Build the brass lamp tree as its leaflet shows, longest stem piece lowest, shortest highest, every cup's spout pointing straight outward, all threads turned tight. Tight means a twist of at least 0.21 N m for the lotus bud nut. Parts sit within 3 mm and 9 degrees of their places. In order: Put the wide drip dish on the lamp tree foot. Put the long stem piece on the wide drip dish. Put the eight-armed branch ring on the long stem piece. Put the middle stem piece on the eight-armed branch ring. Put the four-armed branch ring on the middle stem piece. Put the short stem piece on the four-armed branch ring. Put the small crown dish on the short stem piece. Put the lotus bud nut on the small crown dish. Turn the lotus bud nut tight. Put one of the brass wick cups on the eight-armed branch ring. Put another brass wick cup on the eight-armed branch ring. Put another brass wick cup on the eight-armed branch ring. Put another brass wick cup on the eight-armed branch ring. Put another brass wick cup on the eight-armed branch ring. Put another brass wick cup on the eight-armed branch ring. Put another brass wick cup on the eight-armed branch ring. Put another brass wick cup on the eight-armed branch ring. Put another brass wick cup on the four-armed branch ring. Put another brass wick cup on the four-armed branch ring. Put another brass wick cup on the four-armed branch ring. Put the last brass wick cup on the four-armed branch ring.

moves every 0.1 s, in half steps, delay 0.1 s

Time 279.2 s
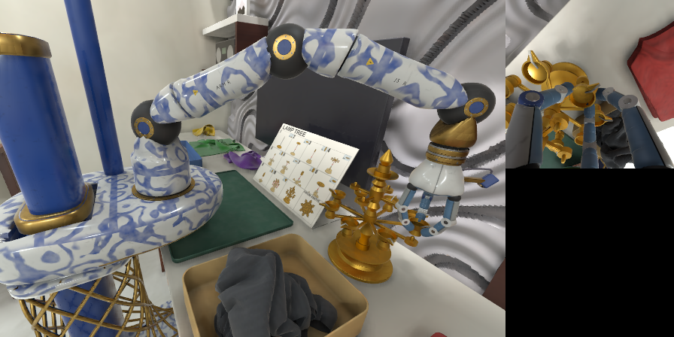C522 R591569350500600500438500421029t500464647i513508648m486508647e515487371

R500516504
R499516502
R500514500
R500510500
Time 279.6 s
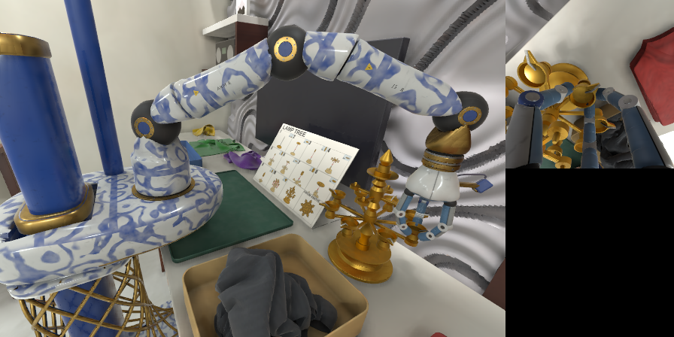C522 R591572351501600500439500421029t500464647i513508648m486508647e515488371

R498506499
hold
hold
hold
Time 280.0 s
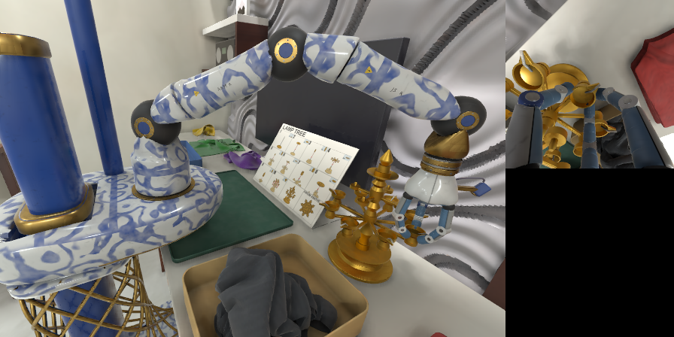C522 R591574351501600500439500421029t500464647i513508648m486508647e515488371

Rt500485499i508505500m492505500
Rt500478498i510506499m490506499
Rt500477498
Rt500494499i505503500m495503500
Rt500509501i500499500m501500500
